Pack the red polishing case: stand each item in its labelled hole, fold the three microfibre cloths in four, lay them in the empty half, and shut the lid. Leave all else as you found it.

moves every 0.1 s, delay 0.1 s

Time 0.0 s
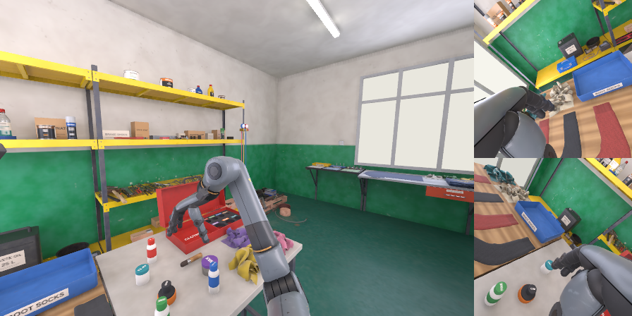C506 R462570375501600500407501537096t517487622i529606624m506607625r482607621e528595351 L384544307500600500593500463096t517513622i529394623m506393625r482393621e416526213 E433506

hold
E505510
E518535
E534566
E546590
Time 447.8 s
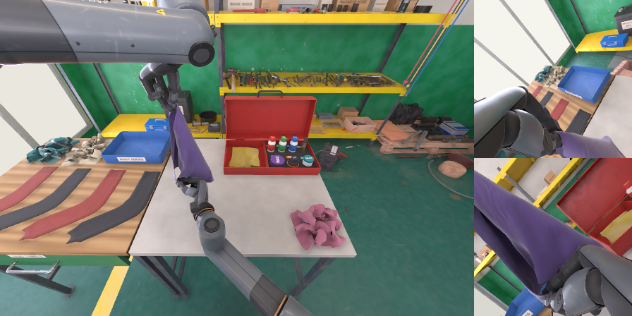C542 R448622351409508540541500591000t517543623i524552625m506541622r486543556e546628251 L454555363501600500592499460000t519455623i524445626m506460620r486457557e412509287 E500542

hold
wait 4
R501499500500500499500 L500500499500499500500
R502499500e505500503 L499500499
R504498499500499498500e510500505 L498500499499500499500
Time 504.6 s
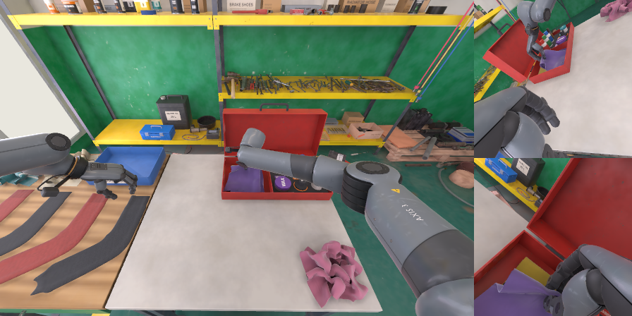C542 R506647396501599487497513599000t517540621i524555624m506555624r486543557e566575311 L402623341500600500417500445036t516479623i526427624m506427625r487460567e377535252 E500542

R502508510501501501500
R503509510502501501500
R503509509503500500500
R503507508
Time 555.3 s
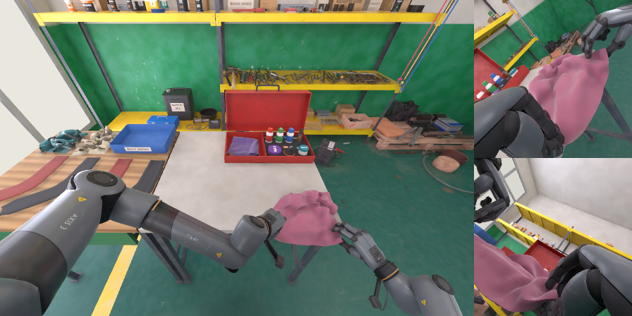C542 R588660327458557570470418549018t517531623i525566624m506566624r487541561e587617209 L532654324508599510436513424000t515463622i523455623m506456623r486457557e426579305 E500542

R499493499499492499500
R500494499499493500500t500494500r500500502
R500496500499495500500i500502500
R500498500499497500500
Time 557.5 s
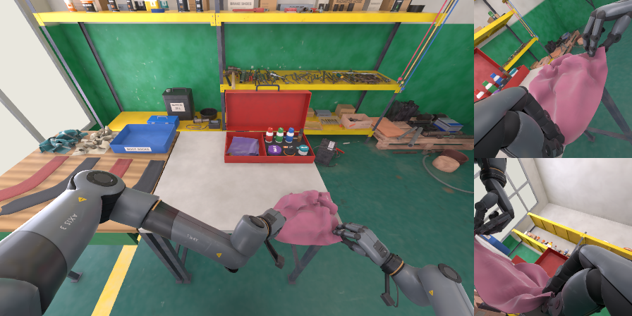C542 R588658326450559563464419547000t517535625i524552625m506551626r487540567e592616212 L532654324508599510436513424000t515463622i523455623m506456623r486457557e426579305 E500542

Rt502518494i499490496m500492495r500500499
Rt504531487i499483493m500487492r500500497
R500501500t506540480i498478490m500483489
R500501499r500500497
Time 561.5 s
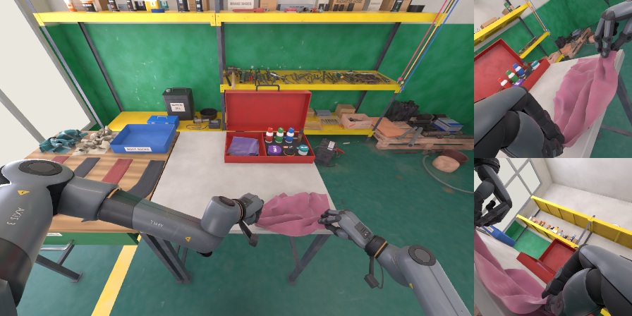C542 R569644332456573552463433564000t514539624i524548624m506548624r486542556e597610207 L511639331512599507445513417000t515463622i523455623m506457623r486457557e405565298 E500542

R480484508495502499500e526482505 L479485508498497500500
R480484508495501499500e525483509 L480485507499497499500
R481483508495501499500e518489511 L480485507499497499500
R480483507495501499500e505500510 L479485507498497499500
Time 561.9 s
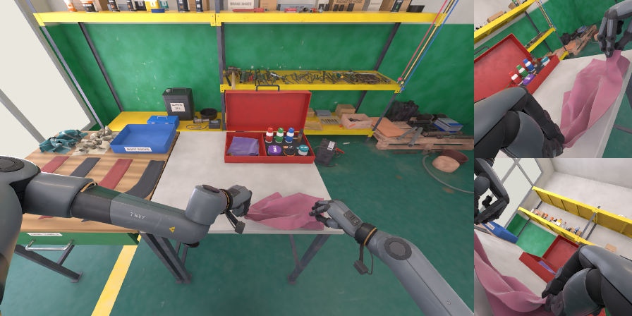C542 R561637335459578546463439570000t514539624i524548624m506548624r486542556e607603211 L501632334513599505449511415000t515463622i523455623m506456623r486457557e397558293 E500542

R480483507494502499500e492513509 L480485507498497499500
R481483508494502499500 L480485508498497499500
R481484508494502499500 L479485508498497499500
R481484508494502499500 L479484507499497499500
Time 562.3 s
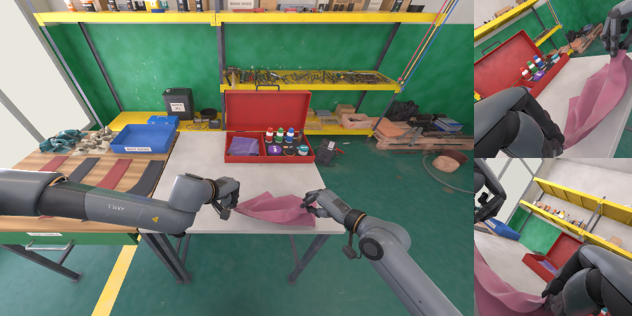C542 R553630338461582541463445575000t514540624i524548624m506548624r486542556e602610216 L493626337515599503453510412000t516463622i523455623m506456623r486457557e391551287 E500542

R481484508495502498500 L480485507499497499500
R481484508495502498500 L480485507498496499500
R481484508494501499500 L479485508498496499500e492483485
R481483508494501499500 L479485508499497499500e492482484
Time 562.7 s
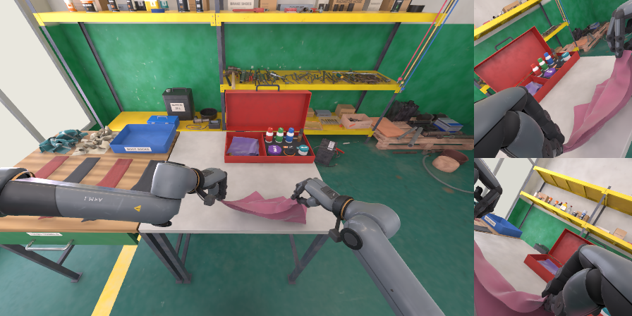C542 R545623341464587534464453581000t515540624i524548624m506548624r486542556e597617225 L484619340516599502458509410000t515463622i523455623m506457623r486457557e386544280 E500542

R482484509494502499500 L480485508499497499500
R481484509494502499500i498481490 L480485508498497499500
R481484508494501499500 L480485507498497499500
R481484508494501499500 L479486508498497500500
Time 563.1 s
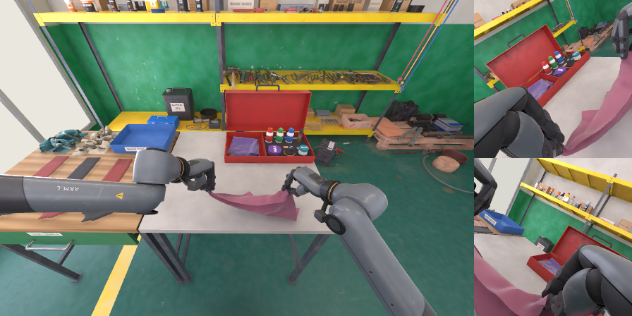C542 R536616344466590527465461585000t515540624i524549624m506548624r486542556e594620238 L475612343518598501462508408000t515463622i523454623m506456623r486457557e383538272 E500542

R481484509494501499500 L479486508498497500500
R481484510494501499500 L479487509498497499500
R481484509495502499500 L480485508499497498500
R481483508495502499500 L480484507499497499500
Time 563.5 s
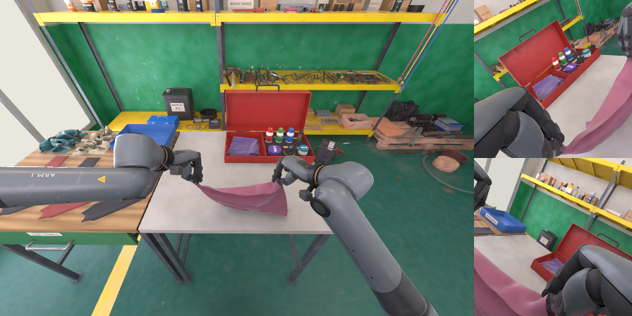C542 R528609347468593519466470589000t515541623i524549625m506549625r486542556e591620253 L465606346520598499467506406000t515463622i523453624m506456623r486457557e381534265 E500542

R480483507494501499500 L479485506499497499500
R481484508494501499500 L479486507498497499500
R481484510494501499500 L480486509498497499500
R481484510494501499500 L480485510498497500500
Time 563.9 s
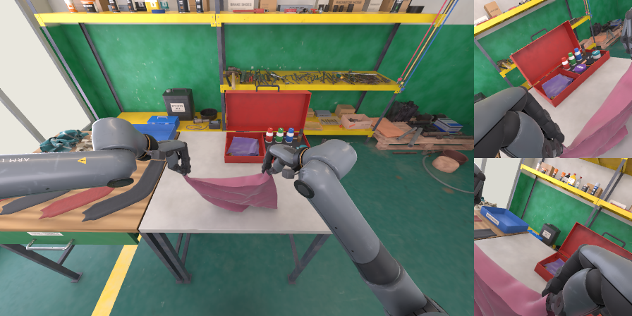C542 R519602350471595512468478592000t515541623i524550625m506549625r486542556e586616269 L456599349522598498471505404000t515463622i523453624m506456623r486457557e380532259 E500542

R480484508494501499500 L479487507498497500500
R481484508494502499500e490484532 L480485506499497499500m500513491
R481483508495502499500 L480484507499497499500
R482483508495501499500 L480485507499497499500
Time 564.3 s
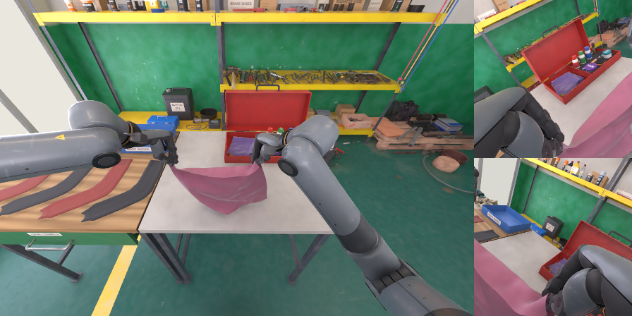C542 R509594354473596503469488595000t515541623i524550625m506549625r486542556e580610283 L446592352524597497477503403000t515462622i523453624m506456623r486457557e379530255 E500542

R482485508494501499500 L480486507498497500500
R482486507495501499500 L482487507498498500500
R485487507496501499500 L484489506499498499500
R488489506496501500500 L487490505499498499500
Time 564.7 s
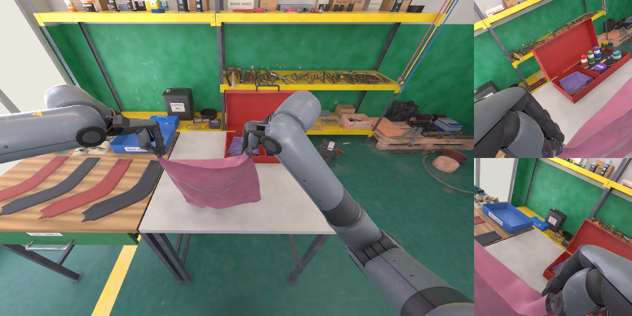C542 R503589356475597497470496595000t515541623i524550625m506549625r486542556e573604293 L439586355525597496480501402000t515462622i523453624m506456623r486457557e379530252 E500542

R492492503497501500500 L490493503499498500500
R495495502 L494495502
R497497501 L497497501
hold
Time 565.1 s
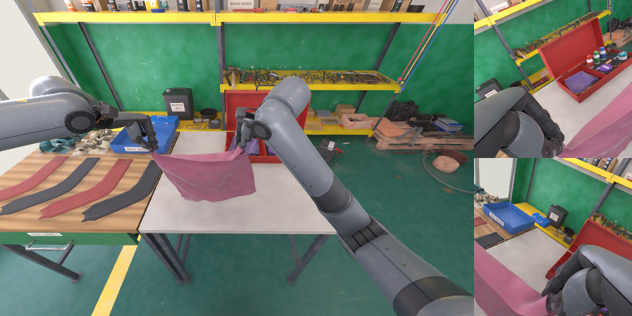C542 R499586358475597493471499596000t515541623i524550625m506549625r486542556e570601296 L435583356526597496482501402000t516462622i523453624m506456623r486457557e379529252 E500542

R500500501499500500500
hold
hold
hold
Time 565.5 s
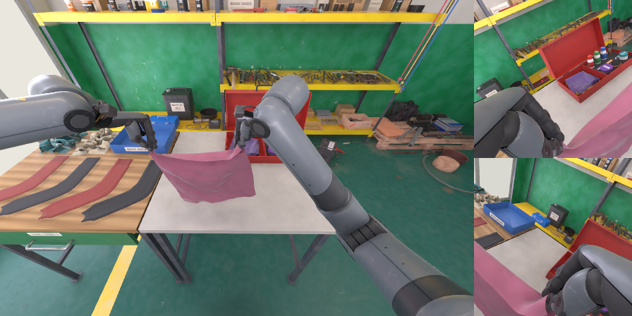C542 R499586358475597493471500596000t515541623i524550625m506549625r486542556e570601296 L435584356526597496482500402000t516462622i523453624m506456623r486457557e379529251 E500542

R500500499
hold
hold
hold
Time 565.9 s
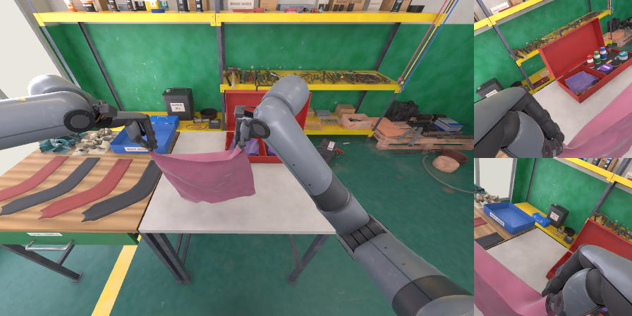C542 R499586358475597493471500596000t515541623i524550625m506549625r486542556e570601296 L435584356526597496482500402000t516462622i523453624m506456623r486457557e379529252 E500542

hold
hold
hold
hold
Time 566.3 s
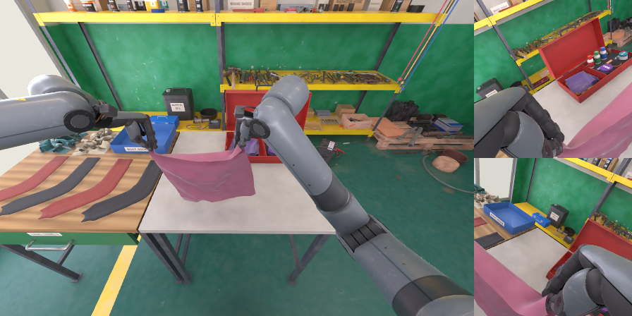C542 R499586358475597493471500596000t515541623i524550625m506549625r486542556e570601296 L435584356526597496482500402000t516462622i523453624m506456623r486457557e379529252 E500542

hold
hold
hold
R500500502 L500500501
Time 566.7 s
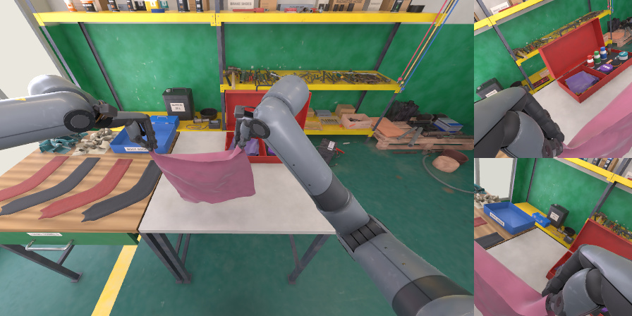C542 R499586358475597493471500596000t515541623i524550625m506549625r486542556e570601296 L435584356526597496482500402000t516462622i523453624m506456623r486457557e379529252 E500542

R501500504 L500500504
R501500507500500501500 L500499508500500501500
R500501511499501502500 L500499511500500502500
R500501515499501503500 L500499514501499503500
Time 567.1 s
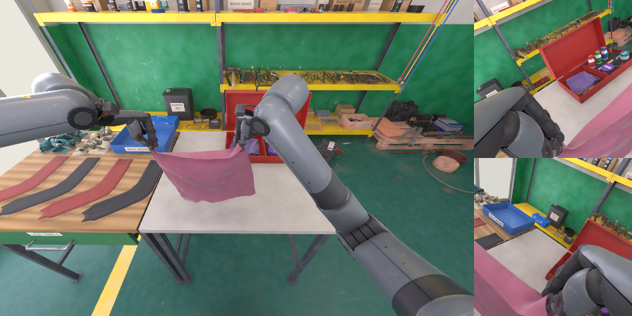C542 R499586362474596492472500596000t515541623i524550625m506549625r486542556e569600297 L434583360524597496482500402000t516462622i523453624m506456623r486457557e379529255 E500542

R501501518500501503500 L499500517501499503500e506495515
R501501520500501504500 L499500520501499503500
R501502522499501504500 L500498522501500504500
R501502522499501504500 L500499523500500504500
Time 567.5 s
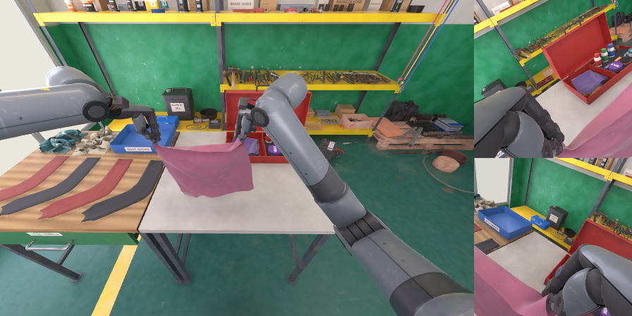C542 R499587371468594491473500596000t515541623i524550625m506549625r486542556e568599299 L434583369518598497483500402000t515462622i523453624m506456623r486457557e382528262 E500542

R501501522499501504500 L499499523501499504500
R501502523499501504500 L499499522501499504500
R500502522500501504500 L499499522501499504500
R500502522500501504500 L500499522501499504500
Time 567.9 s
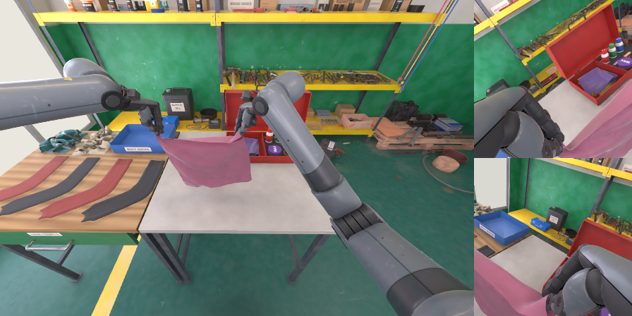C542 R498588381463592490474500597000t515541623i524550625m506549625r486542556e566596301 L433583379513599497484499401000t515462622i523453624m506456623r486457557e386528271 E500542

R501501522499501504500 L500499522501499504500
R501501522499501504500 L499499522501500504500
R501501522500501504500 L499499522501500504500
R501502522500501503500 L500498522502499504500e514498517
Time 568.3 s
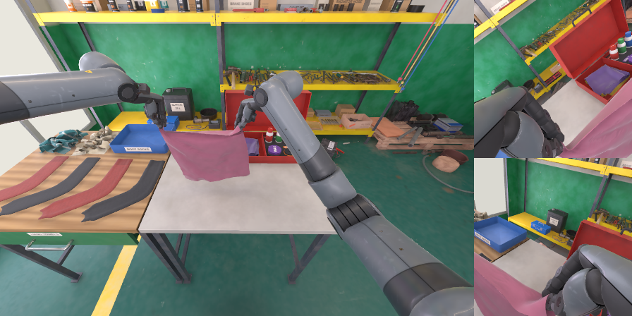C542 R498588390458590489475500597000t515541623i524550625m506549625r486542556e563592304 L432583388508600498484499401000t515462622i523453624m506456623r486457557e391528280 E500542

R501501522499501503500 L500498522502499504500
R501501521499501504500 L499498521501499503500
R501501519500501504500 L499500518501499503500
R500501515500501503500 L499499515501500503500
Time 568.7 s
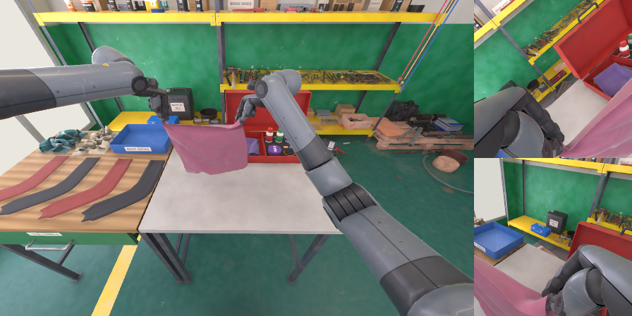C542 R498589400453587488476500597000t515541623i524550625m506549625r486542556e560586307 L432582398502600500486500401000t515462622i523453624m506456623r486457557e397528287 E500542

R500501511 L499499512501500502500
R500500507500501501500 L500499508
R500500504 L500499504500500501500
R501499502 L500499501500500501500
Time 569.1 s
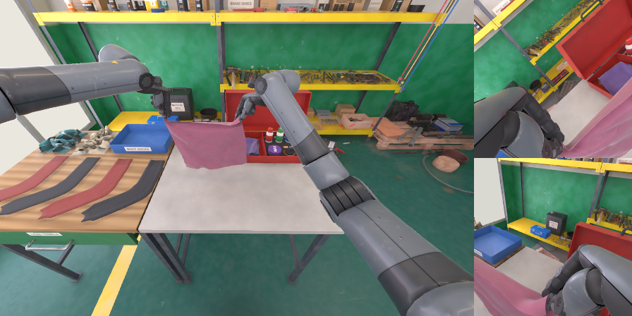C542 R498589403452587488476500597000t515541623i524550625m506548625r486542556e558584308 L432582401501600499486500401000t515462622i523453624m506456623r486457557e400529290 E500542

hold
hold
hold
hold
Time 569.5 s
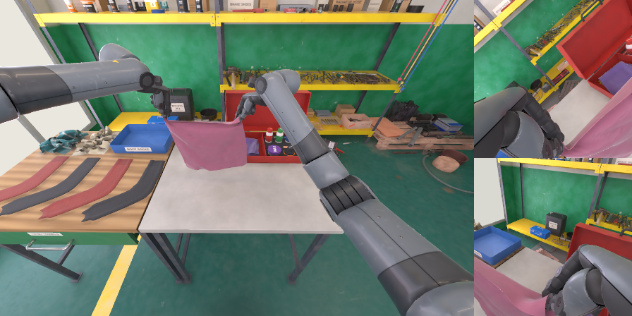C542 R498589403452587488477500597000t515541623i524550625m506548625r486542556e558584309 L432581401501600500486500401000t516462622i524452624m506457622r486457557e400529291 E500542

hold
R501501501 L501500501
R501500500 L501500500
R500499500
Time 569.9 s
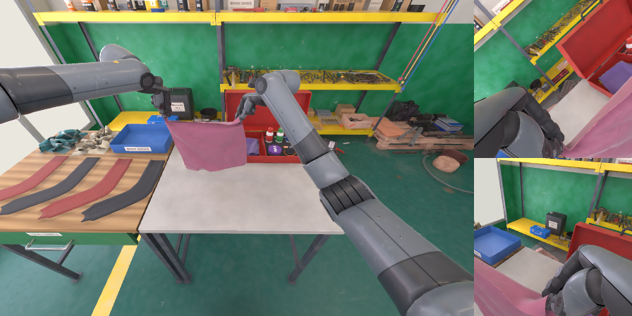C542 R498589404452587488477500597000t515541623i524550625m506548625r486542556e558583309 L432582401500600500486500401000t516462622i524453624m506457622r486457557e400529291 E500542

hold
hold
hold
hold
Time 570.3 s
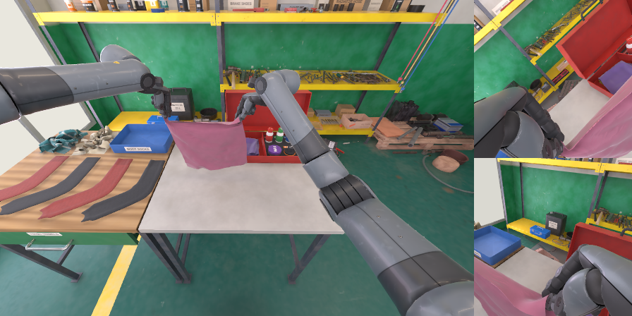C542 R498589404452587488477500597000t515541623i524550625m506548625r486542556e558583309 L432582401500600500486500401000t516462622i524453624m506457623r486457557e400529291 E500542

hold
hold
L500500500
hold
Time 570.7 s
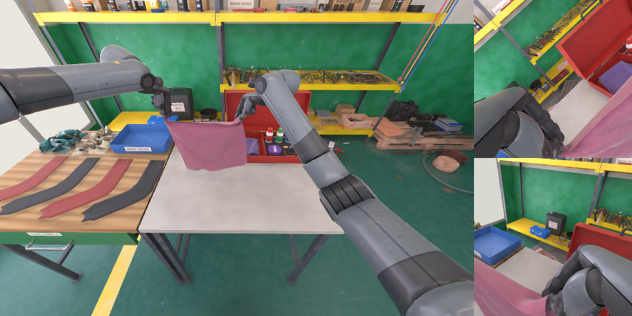C542 R498589404452587488477500597000t515541623i524550625m506548625r486542556e558583309 L432582401500600500486500401000t516462622i524453624m506457622r486457557e400529291 E500542

hold
hold
hold
hold
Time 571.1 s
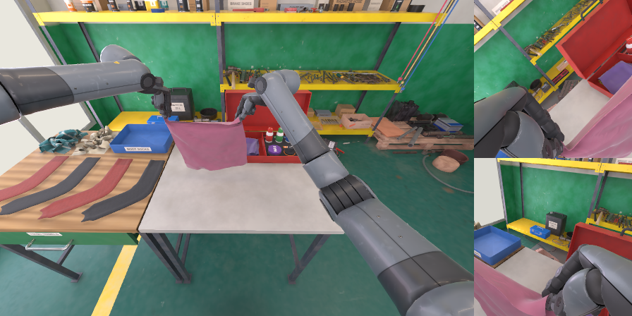C542 R498589404452587488477500597000t515541623i524550625m506548625r486542556e558583309 L432582401500600500486500401000t516462622i524453624m506457622r486457557e400529291 E500542

hold
R500502500 L500498500
R499504500 L500496500
R499506499 L501494500
R499507498 L501493499
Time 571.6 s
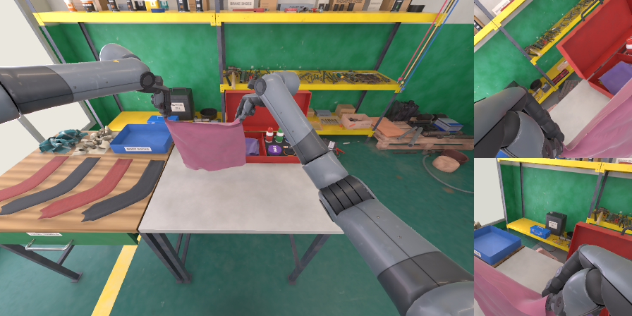C542 R497591403452587488477500597000t515541623i524550625m506548625r486542556e558584308 L432581401501600500486500401000t516462622i524453624m506457622r486457557e400529291 E500542

R499509498
R499511498 L500499498
R499515496 L500506496
R500516494 L500512494
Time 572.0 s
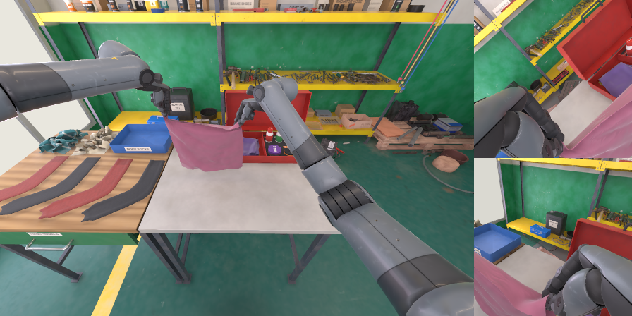C542 R497596402452587488477500597000t515541623i524550625m506548625r486542556e558587307 L432581400500600500486500401000t516462622i524452624m506457623r486457557e399529290 E500542

R500515493 L499516493
R500513491 L499517491e494500495
R500511490 L500513489
R500507489 L501507488
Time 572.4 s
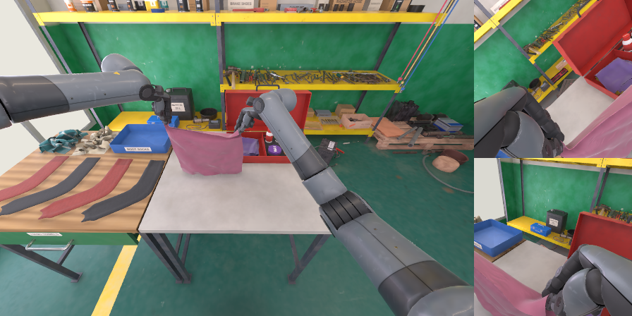C542 R497602399452587488477500597000t515541623i524550625m506548625r486542556e560593303 L432588397500600500486500401000t516462622i524452624m506457623r486457557e397529287 E500542

R500505488 L501506487
R501504487500500499500 L500504486
R501504486 L500504484
R500503485 L500503482
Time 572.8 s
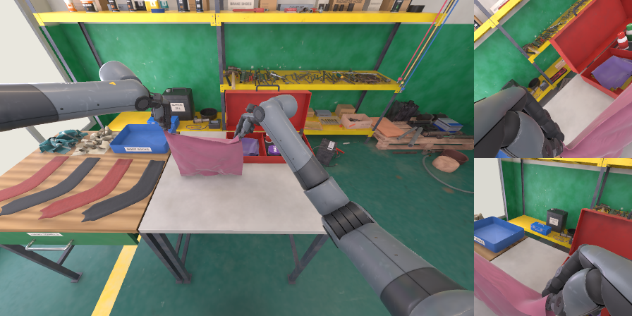C542 R497604393452587489477500597000t515541623i524550625m506548625r486542556e562598300 L432590391500600500486500401000t516462622i524452624m506457623r486457557e393529283 E500542

R500503484 L500503481
R500503484 L500503481
R500503484 L500503482
R500503484499501500500 L500503482
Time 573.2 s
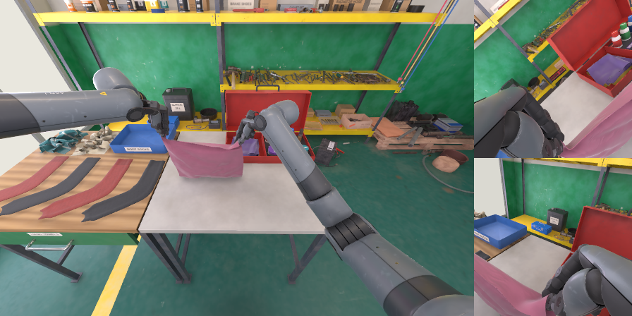C542 R497606385452587489477500597000t515541623i524550625m506548625r486542556e564603296 L433591382500600500486500401000t516462622i524452624m506457623r486457557e389529277 E500542

R501504485 L500504482
R501504486500500500500 L500504483
R500505486 L501505485
R500506487 L501506486
